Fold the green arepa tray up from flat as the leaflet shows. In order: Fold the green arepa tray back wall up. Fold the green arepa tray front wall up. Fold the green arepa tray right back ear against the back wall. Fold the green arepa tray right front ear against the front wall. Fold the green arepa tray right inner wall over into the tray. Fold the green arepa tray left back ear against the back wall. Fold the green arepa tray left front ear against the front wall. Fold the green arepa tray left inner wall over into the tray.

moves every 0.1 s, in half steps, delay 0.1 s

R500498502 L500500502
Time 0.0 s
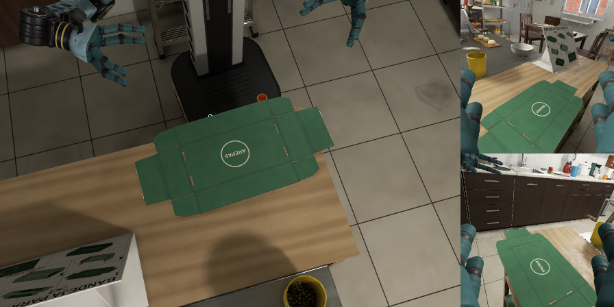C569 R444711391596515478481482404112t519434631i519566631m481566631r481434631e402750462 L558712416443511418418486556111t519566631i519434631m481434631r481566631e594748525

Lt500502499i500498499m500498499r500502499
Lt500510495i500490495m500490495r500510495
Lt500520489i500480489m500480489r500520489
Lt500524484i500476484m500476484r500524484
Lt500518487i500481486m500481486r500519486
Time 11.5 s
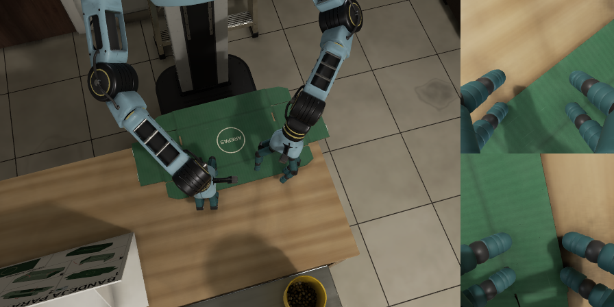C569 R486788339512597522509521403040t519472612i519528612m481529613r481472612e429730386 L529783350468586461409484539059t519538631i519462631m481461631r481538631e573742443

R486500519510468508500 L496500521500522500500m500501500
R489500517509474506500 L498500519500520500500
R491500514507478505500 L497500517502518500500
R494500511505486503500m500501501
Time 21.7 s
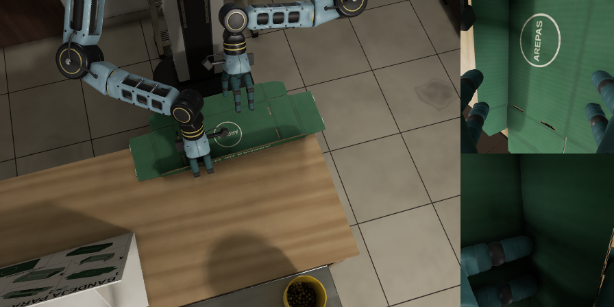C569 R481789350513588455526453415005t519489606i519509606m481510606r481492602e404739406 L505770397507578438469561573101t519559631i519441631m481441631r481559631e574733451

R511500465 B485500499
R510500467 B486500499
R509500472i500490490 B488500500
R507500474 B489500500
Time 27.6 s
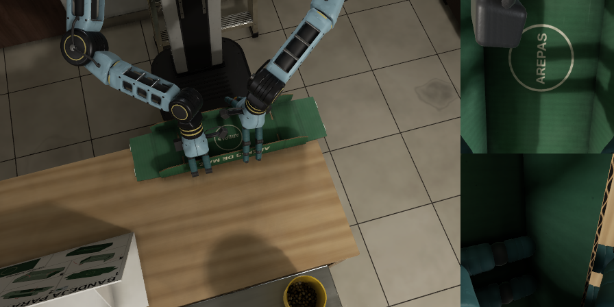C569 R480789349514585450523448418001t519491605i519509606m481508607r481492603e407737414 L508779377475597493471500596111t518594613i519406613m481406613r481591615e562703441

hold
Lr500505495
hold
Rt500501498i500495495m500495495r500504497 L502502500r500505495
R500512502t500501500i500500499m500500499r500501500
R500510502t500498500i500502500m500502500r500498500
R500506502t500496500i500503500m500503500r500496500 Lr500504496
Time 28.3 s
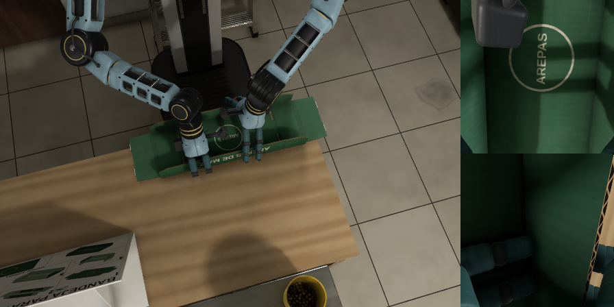C569 R480789349514585450523448418002t519491605i519509607m481509607r481492603e406737414 L508780377475597493471500596111t518594613i519406613m481406613r481594613e562703441

R500502502t500498500i500501499m500501499r500498500
R501498504t500497499i500502499m500502499r500497500 L500502502500502500500
R501488504496502499500t500491501i500508501m500509501r500490503 L501500506r500500499
R501474504500502502500t500489502i500509502m500510501r500486505 L499498506r500499501
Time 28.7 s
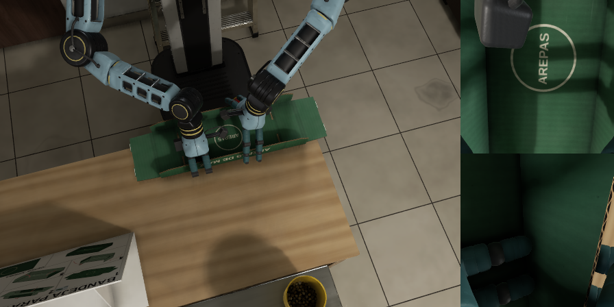C569 R481788348514584448523446419008t519488606i519512607m481511607r481490603e406737414 L508780376475597493472500596111t518594613i519406613m481405612r481598609e562703441

R498456502509502504500t500489502i500510502m500511501r500486505 L499496506500502500500r500499500
R498440500518502509500t500495502m500507501r500493503 L499496506m500502502r500501499
R498432500527500511500t500497502i500506502m500506502r500496503 L499496506500504500500r500501499
R498430500531500510500t500498502 L499496506
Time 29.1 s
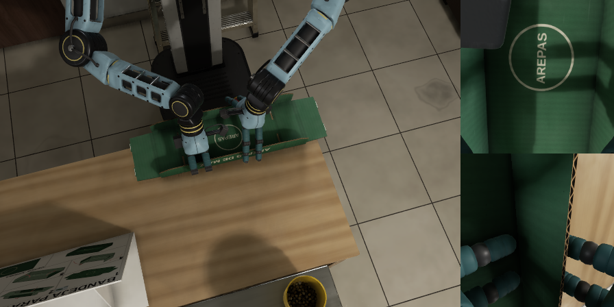C569 R480782349512587452523450416030t519476608i519522609m481523608r481476608e407734412 L508779377475597493472500596111t518594613i519406613m481404612r481594613e562702441

R495436503532498506500t500497503i500504503m500504503r500497503
R491446504530498498500 Lm500503503
R479460506532496487500t500497503i500504503m500503503r500497503e496486493 Lr500499500
R460472506535496481500e476496501 Lm500504503r500499501
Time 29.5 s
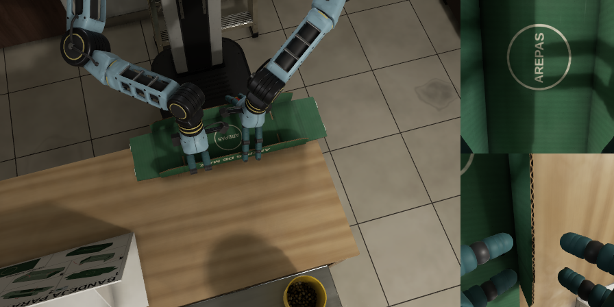C569 R479772349509594468525467409038t519473612i519526611m481527611r481473611e410728408 L508779377475597494474500596111t518594613i519406613m481404611r481596611e563702441

R444478507536494474500t500495504i500506504m500505504r500495504 Lr500499500
R433482510535494470500 Lm500504503
R425484511536494468500t500493505i500507506m500507506r500493506
R420486510536496466500i500505504 Lm500499500
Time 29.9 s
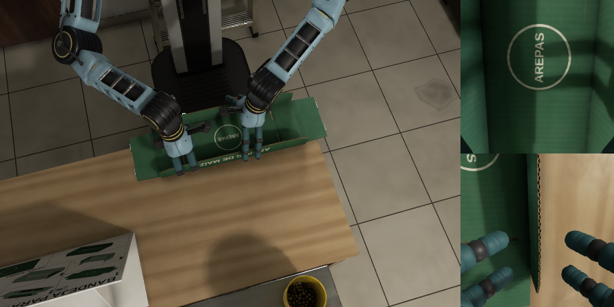C569 R472768351522597488525482405047t519468616i519531615m481531615r481469615e404728409 L508778377475597493474500596111t518594613i519406613m481408615r481593614e563702441

R422490510533496471500t500494507i500507507m500507507r500493507 Lr500503497
R431492510528496476500 Lr500504496
R446496507519496484500t500497508i500506509m500506509r500494509 Lm500503502r500505495
R462498506t500496506i500504507 Lm500504503
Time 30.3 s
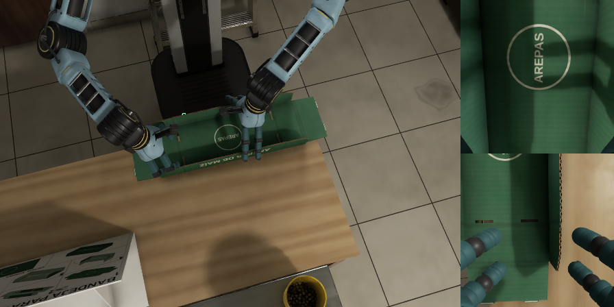C569 R459766353539592507525497403062t519461623i519539622m481539622r481461622e395728411 L508778377475597494474500597111t518594613i519406613m481403611r481592615e563702441

R476502505t500496506i500505507m500505507r500495507 Lr500505495
R484504503t500496504 Lm500505504
R488506502
R490510502r500499501 Lr500504496
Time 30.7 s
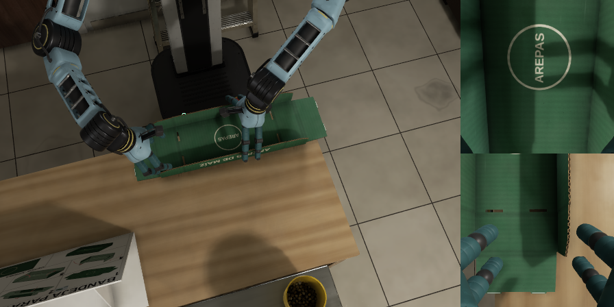C569 R454766353542590512527500404074t519455630i519545630m481545630r481455630e392728412 L508778377475597493474500597111t518594613i519406613m481407614r481594613e563702441

R495510503
Lm500500499
Lr500501499
Lm500499499r500499501
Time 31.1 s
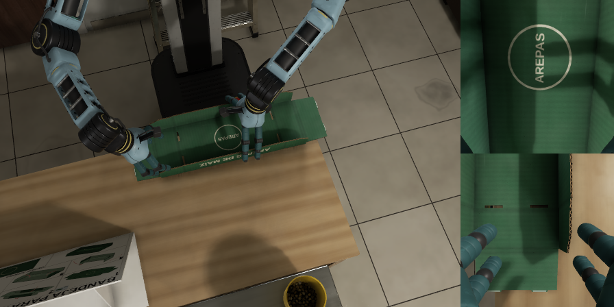C569 R452768353542590512526500404075t519454631i519546631m481546631r481454631e391728413 L508778377476597493474500596111t518594613i519406613m481408615r481598610e563702441

Lm500497497r500498502
Lm500496497r500496503
Lm500497497r500496503
Lm500497498r500497503
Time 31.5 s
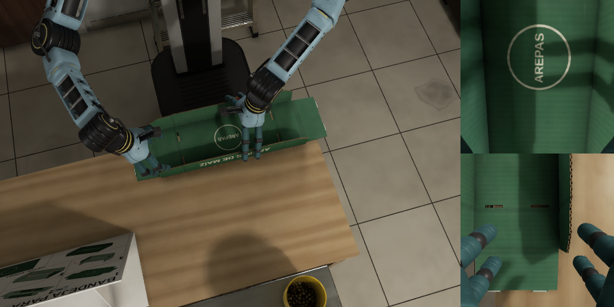C569 R452768353542590512526500404075t519454631i519546631m481546631r481454631e391728413 L508778377476597493474500596111t518594613i519406613m481407614r481597610e563702441

R502500500 Lr500499500
hold
Lm500503503
R502498502 Lm500504504
